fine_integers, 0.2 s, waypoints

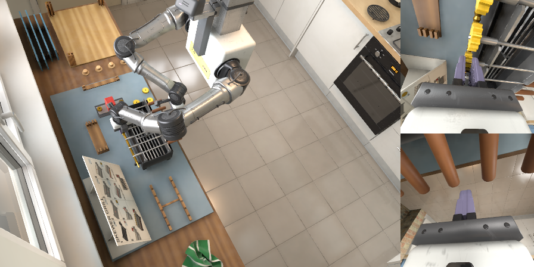R 237 80 971, 0 0 -100, -3 -100 0, 0. L 536 89 988, -1 0 -100, -100 0 1, 11. Base. Camera 757 857 2454, -34 -35 -87, -87 46 16
23747,7955,97078,-31395,538,-6,0,53599,8949,98828,22189,-22139,-66,1142,0,0,0

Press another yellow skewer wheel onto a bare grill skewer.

22916,3872,96378,-31314,2316,-8,4000,54026,8831,98728,22208,-22161,-23,0,-1,-12,4
